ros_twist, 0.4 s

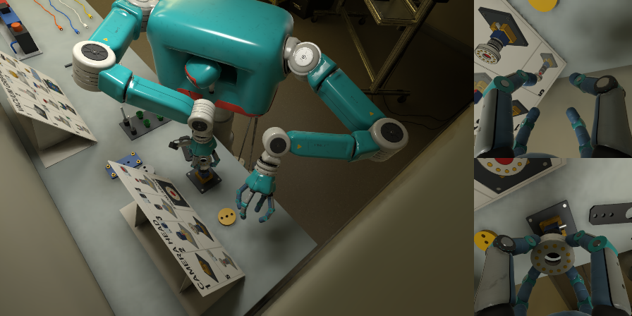R 319 61 123, 0 0 -100, -99 16 0, 48, tips 0 -30 122, 30 0 122, 0 31 123, -32 0 122. L 458 264 168, 63 -3 -77, -71 39 -59, 59, tips 0 37 123, 36 0 122, 0 -36 123, -36 0 123. Base. Camera 797 275 920, -55 -12 -83, -32 94 8

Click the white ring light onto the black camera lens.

right_twist: {linear: {x: 0.000, y: -0.001, z: -0.031}, angular: {x: 0.00, y: 0.00, z: 0.00}}
right_gripper: {position: 0.034}
right_thumb: {thumb_x: 0.000, thumb_y: 0.000, thumb_z: 0.000}
right_index: {index_x: 0.000, index_y: 0.000, index_z: 0.000}
right_middle: {middle_x: 0.000, middle_y: 0.000, middle_z: 0.000}
right_ring: {ring_x: 0.000, ring_y: 0.000, ring_z: 0.000}
left_twist: {linear: {x: 0.000, y: 0.000, z: 0.000}, angular: {x: 0.00, y: 0.00, z: 0.00}}
left_gripper: {position: 0.060}
left_thumb: {thumb_x: 0.000, thumb_y: 0.000, thumb_z: 0.000}
left_index: {index_x: 0.000, index_y: 0.000, index_z: 0.000}
left_middle: {middle_x: 0.000, middle_y: 0.000, middle_z: 0.000}
left_ring: {ring_x: 0.000, ring_y: 0.000, ring_z: 0.000}
cmd_vel: {linear: {x: 0.000, y: 0.000}, angular: {z: 0.000}}
